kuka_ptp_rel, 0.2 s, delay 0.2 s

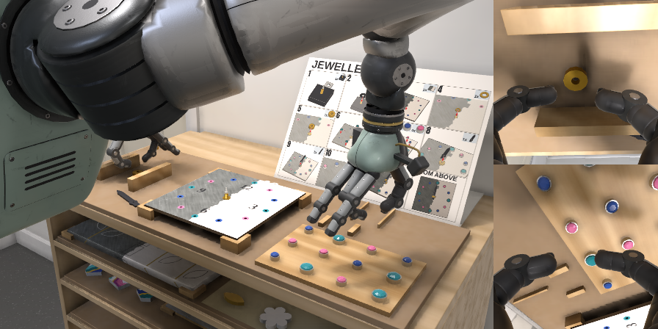R joints 121 51 -130 112 -68 12 -9, 490 -308 92, 0 1 -100, -91 42 0, 31, tips 0 -25 129, 23 102 129, 0 24 131, -23 102 129. L joints 103 48 -116 104 -72 4 137, 516 286 40, 1 1 -100, -99 12 -1, 32, tips 0 26 129, 23 -100 131, 0 -24 131, -23 -102 130. Torso joints 707. Base. Camera -210 -577 465, 75 56 -36, 59 -80 -1

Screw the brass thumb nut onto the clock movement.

R: GRIP(31.1)
L: PTP_REL {A1 -0.70, A2 -0.14, A3 -0.54, A4 -0.88, A5 1.02, A6 0.21, A7 -6.31}
L: GRIP(31.2)
